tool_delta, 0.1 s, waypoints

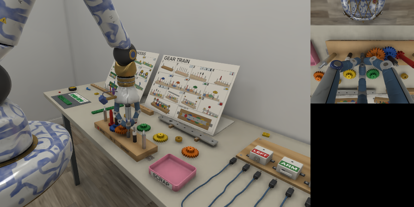R -97 337 645, 0 100 0, -19 0 98, 9, tips 0 -12 145, 11 6 145, -11 6 145. Base. Camera 415, 0 37 93, 100 -1 0

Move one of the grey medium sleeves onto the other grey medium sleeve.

R501499510500500501491t500505498i491496496m508497496 B500500500
